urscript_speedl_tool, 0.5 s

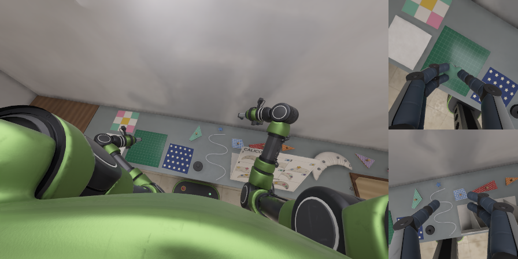R 295 660 379, 10 93 34, 96 0 -28, 51, tips 0 -34 145, 12 34 147, -12 34 147. L -370 814 312, -8 93 35, 97 0 23, 14, tips 0 16 145, 12 -15 146, -12 -15 146. Base. Head 11 64. Camera 1020, 0 90 44, 100 0 0

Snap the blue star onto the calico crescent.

speedl(in_tool([-0.033, 0.001, 0.088, 0.00, 0.00, 0.00]), a=5) # right
rq_move(150) # right
set_thumb([0.000, 0.000, 0.000]) # right
set_index([0.000, 0.000, 0.000]) # right
set_middle([0.000, 0.000, 0.000]) # right
speedl(in_tool([-0.034, 0.001, 0.087, 0.00, 0.00, 0.00]), a=5) # left
rq_move(255) # left
set_thumb([0.000, 0.000, 0.000]) # left
set_index([0.000, 0.000, 0.000]) # left
set_middle([0.000, 0.000, 0.000]) # left
set_base([0.000, 0.001, 0.000])
set_head([0.00, 0.00])
